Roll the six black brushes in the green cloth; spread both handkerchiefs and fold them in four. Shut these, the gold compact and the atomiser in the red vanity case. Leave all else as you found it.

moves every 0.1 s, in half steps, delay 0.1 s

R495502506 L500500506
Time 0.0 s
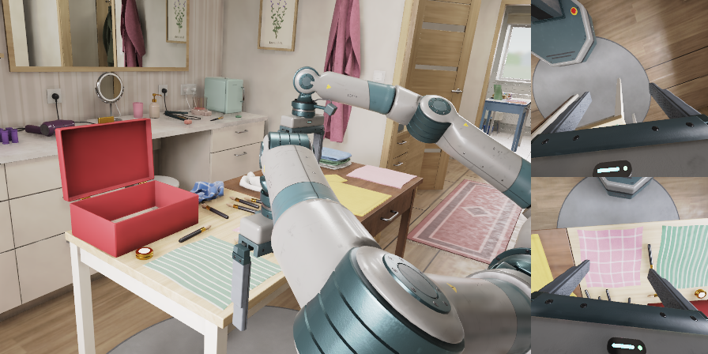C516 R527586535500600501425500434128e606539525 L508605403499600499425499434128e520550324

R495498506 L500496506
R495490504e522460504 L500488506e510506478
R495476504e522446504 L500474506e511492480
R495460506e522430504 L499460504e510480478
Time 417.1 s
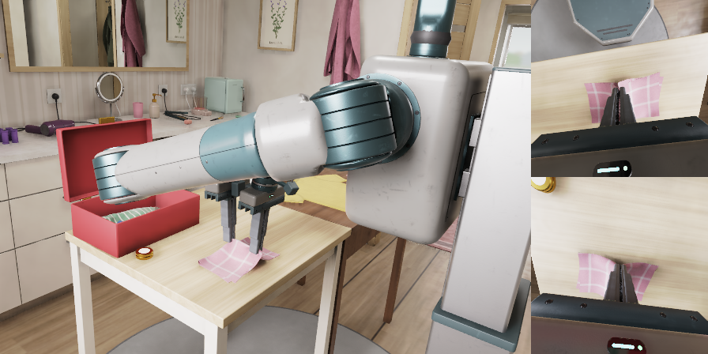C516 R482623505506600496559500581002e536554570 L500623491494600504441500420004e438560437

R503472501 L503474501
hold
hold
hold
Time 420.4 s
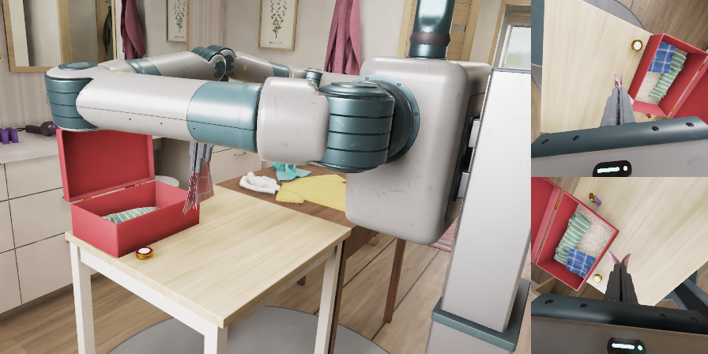C516 R462576529489599501598511486002e538526577 L458578507490598515402488514003e427524424

hold
hold
hold
R485500517500512504500 L477500520499510503500
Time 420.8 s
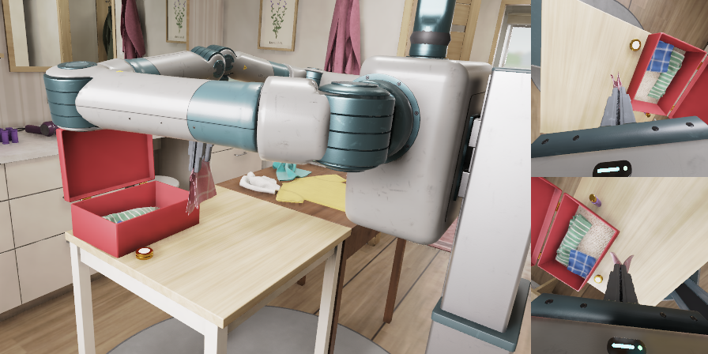C516 R462576529489599501598511485002e538526577 L458578507490598515402488515003e426524423

R467500531500522507500 L452500536500522507500
R453500542502530511500 L431498549501528509500
R448500545502530511500 L424498551503532512500
R447500546503532512500 L423496554501532513500
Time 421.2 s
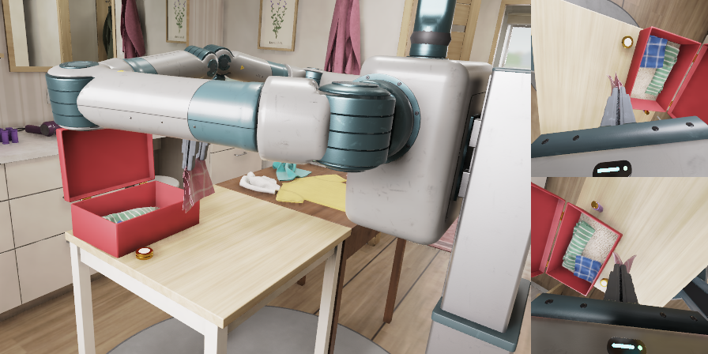C516 R457576533486599502596514476002e537526577 L451578512489598516404486524003e427524424

R447498546501532513500 L423494554501532513500
R447500546501532513500 L425494558501530513500e508482523
R447500546501530513500 L425494558501530513500
R448506545501526513500 L427500556503526515500
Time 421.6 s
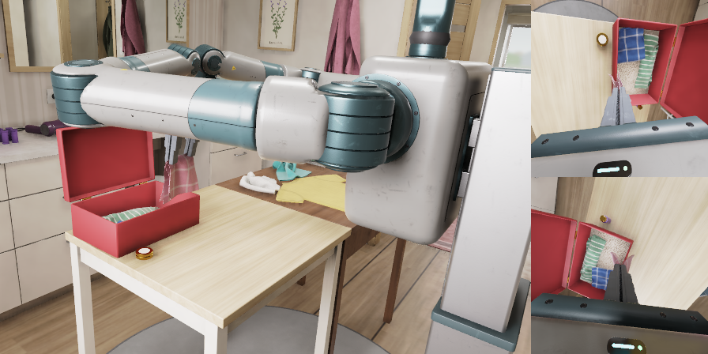C516 R448576541481598506589520459002e535526575 L438577521486597518411480540003e428523427

R447510543503520512500 L429506553504522514500
R448520541503514512500 L439516549506514513500
R448528541505508511500 L443526544506508513500
R448532541508502512500 L447532543508502512500
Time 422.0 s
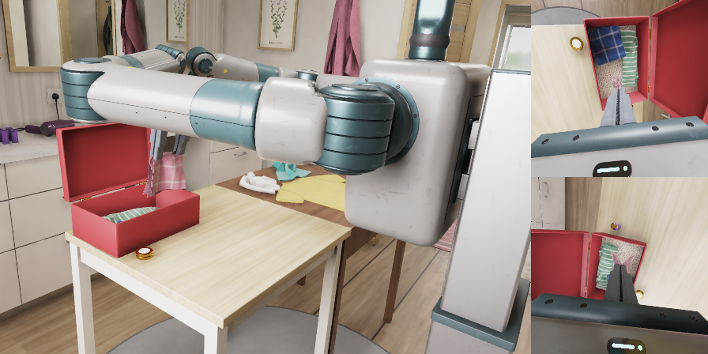C516 R439577548476596510582526449002e533528574 L426578530482596522419473552003e429522431

R449534542508500512500 L449536542506500510500
R449536540508500512500 L449536540506500510500
R451538539506500510500 L449536540506500510500
R456536535505500508500 L454534536506500510500
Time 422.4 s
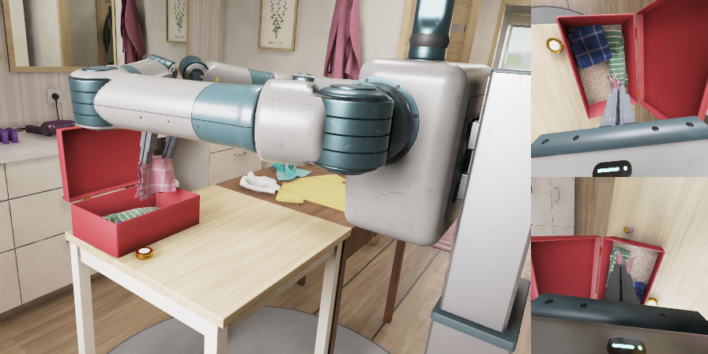C516 R430583555470594514579532449002e531531571 L417583537478594525421467551003e431526435

R461534532505500508500 L462536529507500507500
R469536525504500507500 L469534525506500506500e508516516
R474536522504500507500 L474536522503500505500e510514515
R479536519 L477536520503500505500e509512518
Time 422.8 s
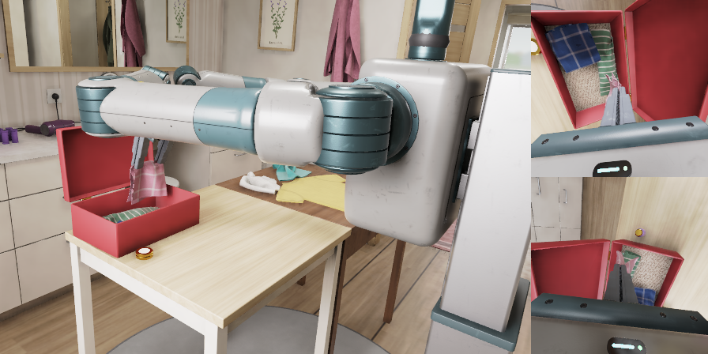C516 R422589560467593516578537450002e528534569 L410589542474592528422463550003e432530438

R480536517503500505500 L479536519503500505500
R482532516 L481530515
R486524511 L486522511502500503500
R493514507 L493514507
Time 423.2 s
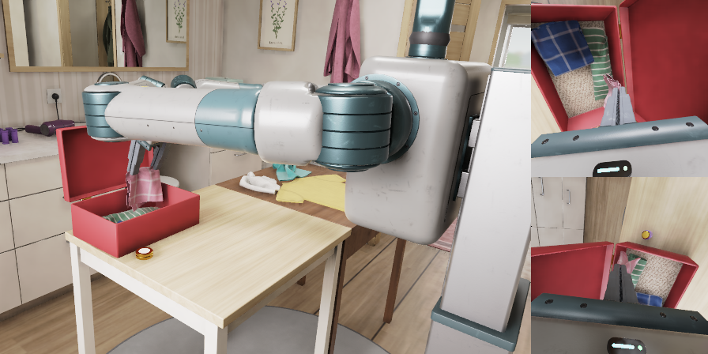C516 R418595563465592518577539450002e527537567 L405595545472591530423460550003e434532441

hold
hold
hold
hold
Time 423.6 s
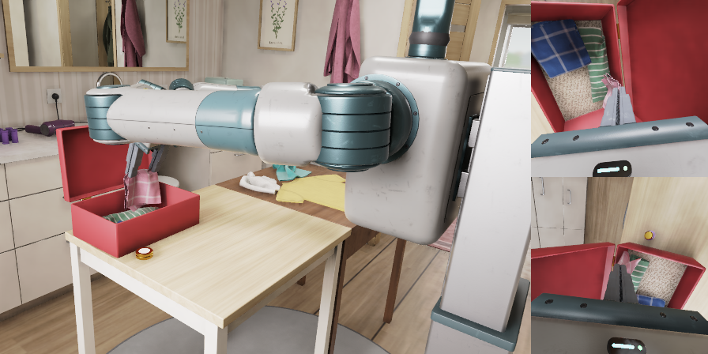C516 R417596564464592518577540451002e526538566 L404596546471591530423459549003e434534442

hold
hold
R501502497 L502502496
R500504493 L500504493
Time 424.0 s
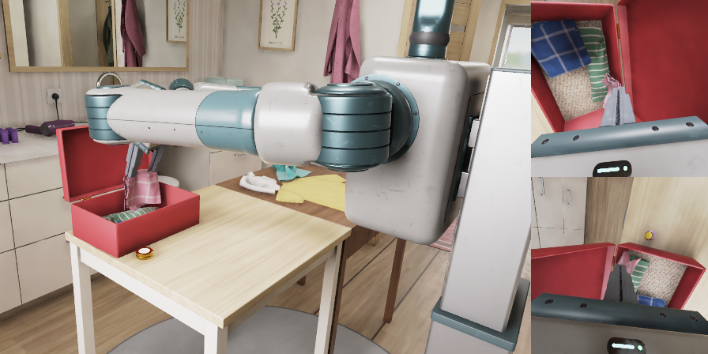C516 R417596564464592518577540451002e526538566 L404597546471591530423459549003e434534442

R498508489501500502500 L498510489
R496512486 L496516486
R497518488 L497522488
R501524490 L501526490
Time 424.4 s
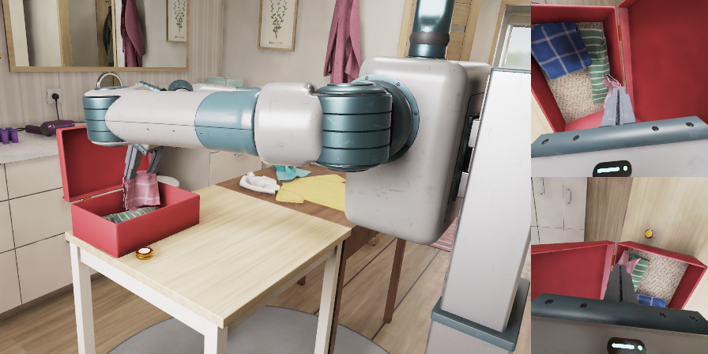C516 R416597563464591518577540451002e525538565 L404598545471591530423459549003e433534440

R507528493 L507528493
R513528491 L513526491499500498500
R523524488498500497500 L521522489498500497500
R528518484497500495500 L528518484496500493500
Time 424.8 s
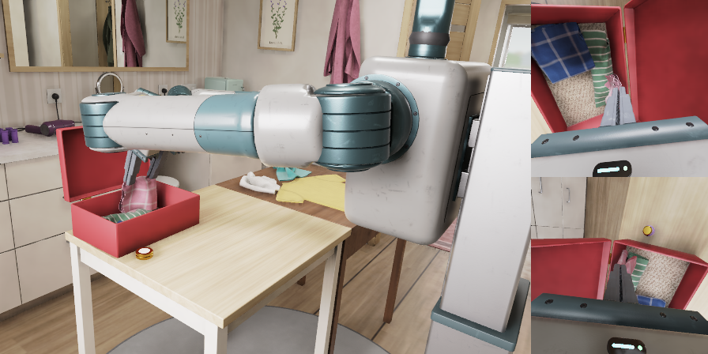C516 R417601561464591518577541451002e525541565 L404602543471591530423459549003e433537439

R533512481495500492500 L533514481493500493500
R536512482493500493500 L535512480493500493500
R537512481492500491500 L536512479492500491500
R537514481491500489500 L537512481492500488500
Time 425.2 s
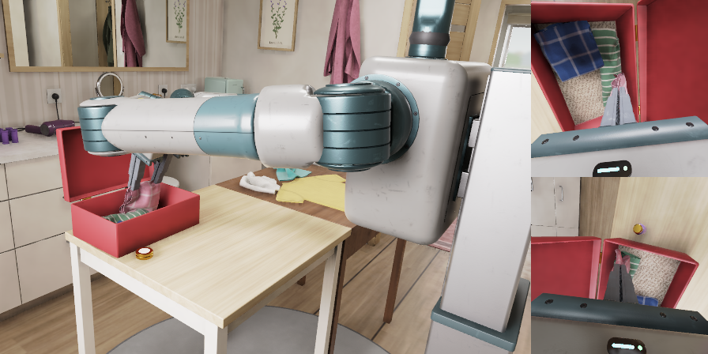C516 R421604558467593516578537450002e527542566 L408605540475593527422464550003e433538437

R536514482491500487500 L537514481491500487500
R536516482491500487500 L536514482490500488500
R530514483492500488500 L530514483491500489500
R525512487 L526510488493500493500
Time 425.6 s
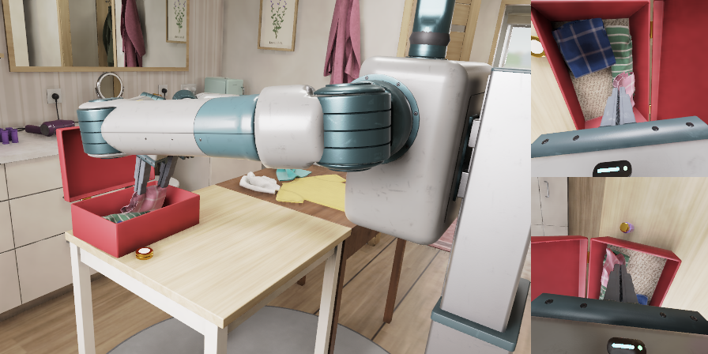C516 R427606555473596512580529448002e528543567 L414607537481595523419472552003e433539437

R516506492495500496500
L509504496
hold
hold
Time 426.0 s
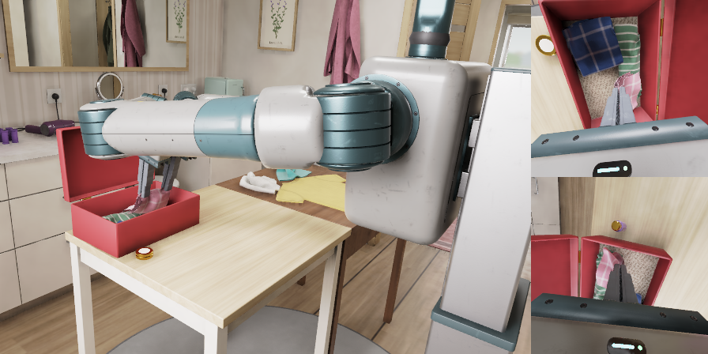C516 R429607553476597509581525447002e529544567 L417608535484597520418476553003e433540437

hold
R508504497499500498500 L507504496499500498500
R516508495497500495500 L513506491497500495500
R524514489495502492500 L522512486495500492500e500496500
R529516486494502490500 L529516482494500490500
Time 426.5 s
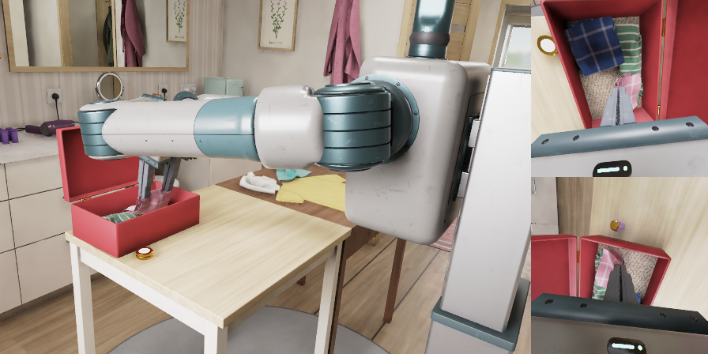C516 R430608553477597508582523447002e529544567 L417609535485597519418477553003e433540437

R531520482492500488500 L532520479492500488500
R533522481491500487500 L532522479491500487500
R532526484491500487500 L530524481490502488500
R529528486492500488500 L525526484492502491500
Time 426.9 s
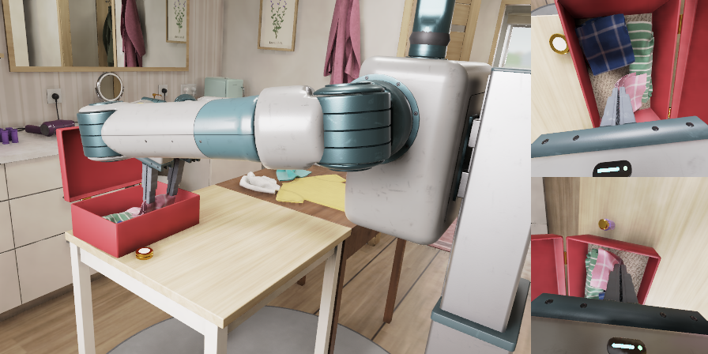C516 R435611550484599504583516446002e529545567 L422611531491598516417484553003e433541437

R526530488493500493500 L523528488493500493500
R523532488494500494500 L521530489496500493500
R521532489496500493500 L522530490496500493500
R520532490496500493500 L522532490496500493500
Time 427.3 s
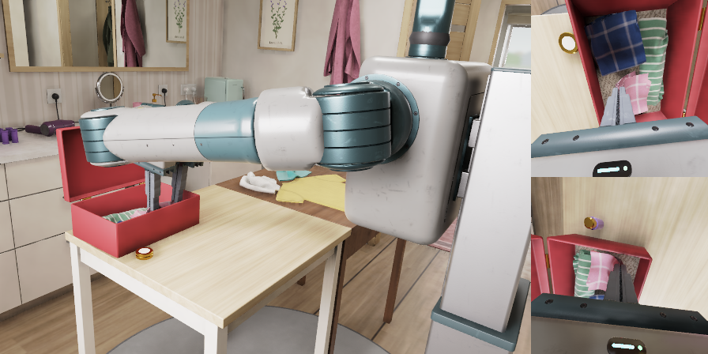C516 R439616548489599500583509445002e530548567 L425616529497599511416491554003e433543437

R519532493496500493500 L520532490494500494500
R519532493496500493500 L518530491494500494500
R517528494497500495500 L515528493497500495500
R515526493497500495500 L513526494497500495500
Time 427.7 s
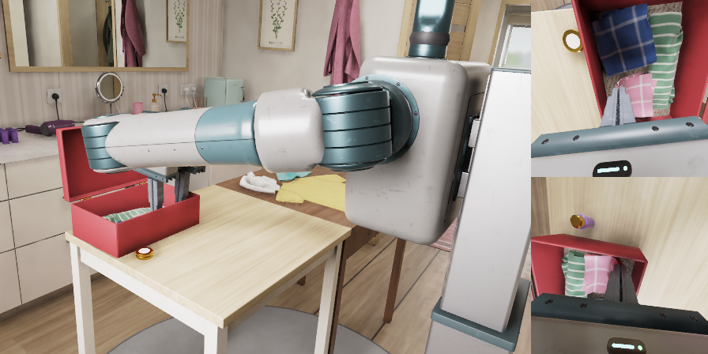C516 R442621546493600497584505445002e530551566 L428621527500600509416496555003e434546438

R511524495 L511526495
R511524495496500498500 L511524495498500497500
R509524496496500498500 L509524496
R509522496 L509522496498500497500
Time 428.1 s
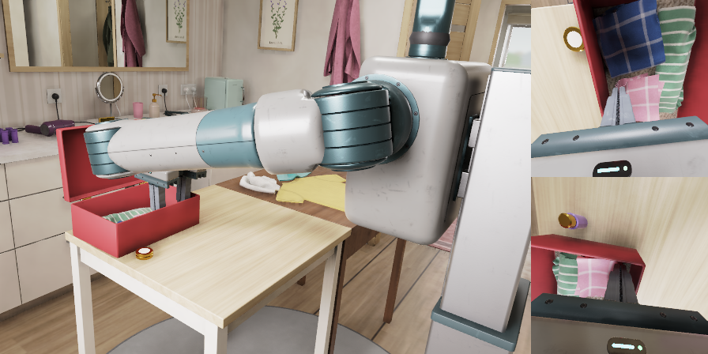C516 R443625545495600496584502445002e530553566 L430625526503600507416499555003e435549438

R508520497499500498500 L508520497
R505518497 L506518498
R504514500 L504514500
R504512500 L504510500
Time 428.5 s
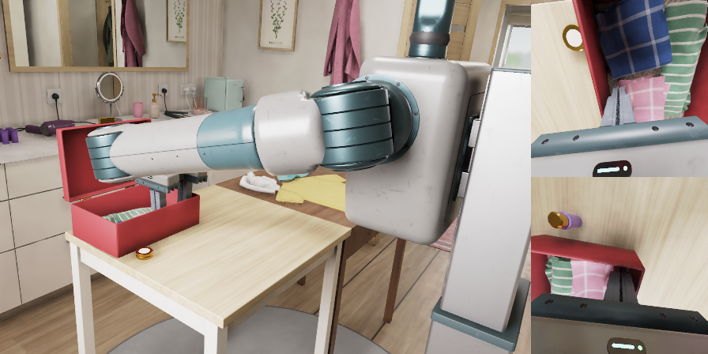C516 R444628545496600495584500445002e530555565 L431629526504600506416500555003e436551438

L502506499
L502506499
hold
L502506499
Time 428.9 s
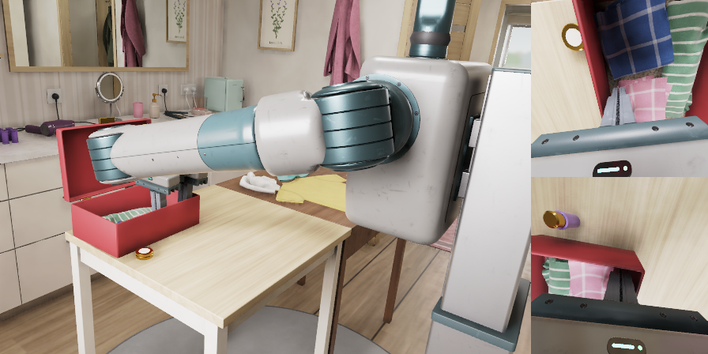C516 R445630545496600495584500445002e530556565 L431629526504600506416500555003e436551438

hold
hold
R498500501 L498502501
R497498502500500500513 L497500502498500501512
hold
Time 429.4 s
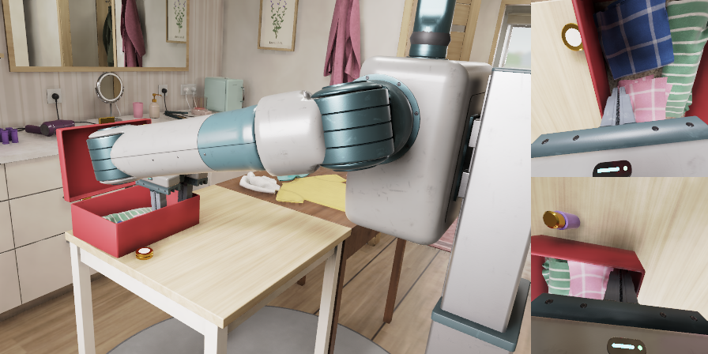C516 R444630545496600495584500445002e530556565 L431629526504600506416500555003e436551438

R499498503
hold
R503500501
hold
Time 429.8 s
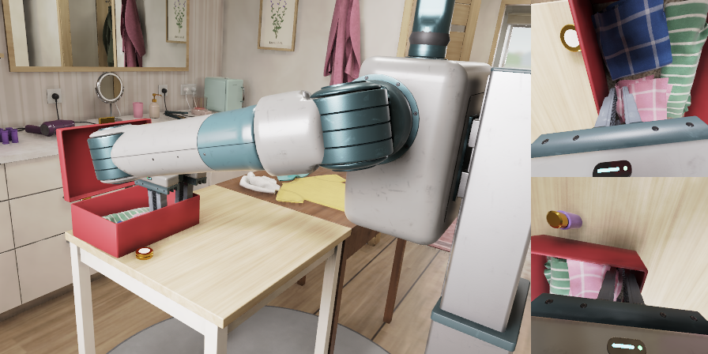C516 R444629545497600495584500445015e530555565 L430629526504600506416500555015e436551439

hold
hold
R503496501 L503494501
R503490501 L503488501
R503482501 L503480501
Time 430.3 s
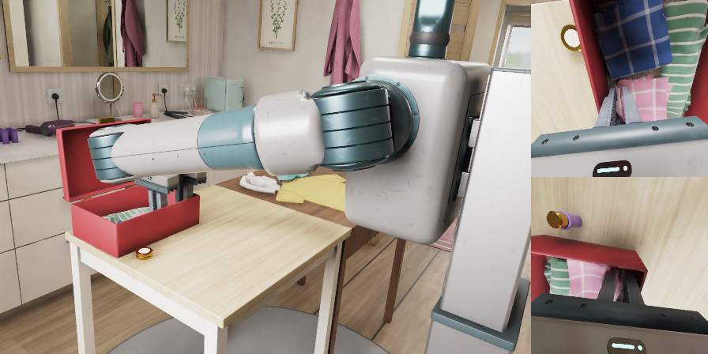C516 R444629545497600495584500445015e530555565 L431629526504600506416500555015e436551439

R503478501 L503476501e496478500
R503474501 L503472501503500501500e492476495
R503470501 L502470499
R503464501 L500464496
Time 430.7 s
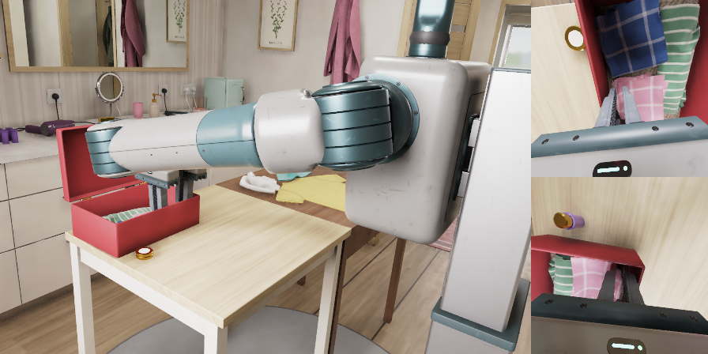C516 R444625545496600495584500445015e530554565 L431625526504600506416500555015e435548439

R501454502 L496454493
R502444503 L492442491
R500432504 L490434488
R499426506 L489430486
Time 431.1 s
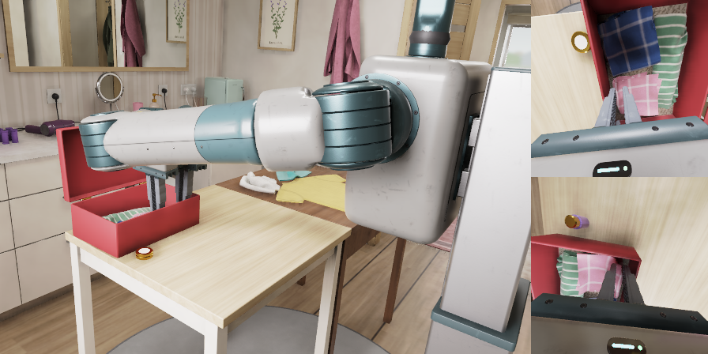C516 R444617546496600495584500445015e530550567 L429617525504600507416499555015e433545437

R500426504 L488430484
R500436504 L489440486
R501450502 L492452488
R501468502 L498470494
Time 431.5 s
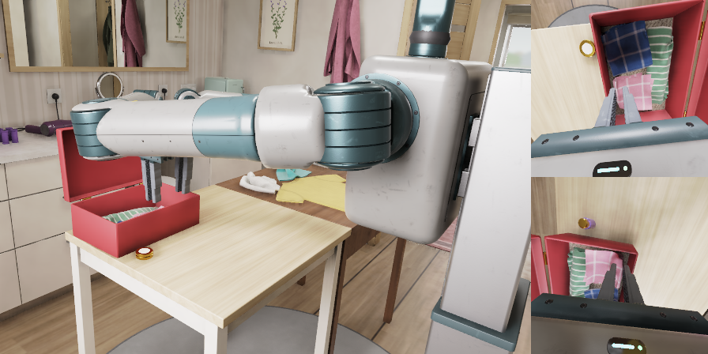C516 R443606546496600495584500445015e529543568 L427606523504600507416499555015e431539434

L501486497
hold
hold
hold
L501500494500492500503
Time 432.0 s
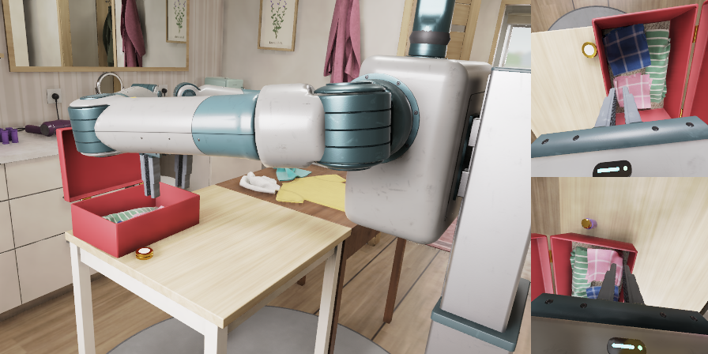C516 R443603546496600495584500445015e529541568 L426603522504600507416500555015e431537433

L502500489497484499508
L504502481497472499500e494492487
L504502473497464499505
L507502470497458499500
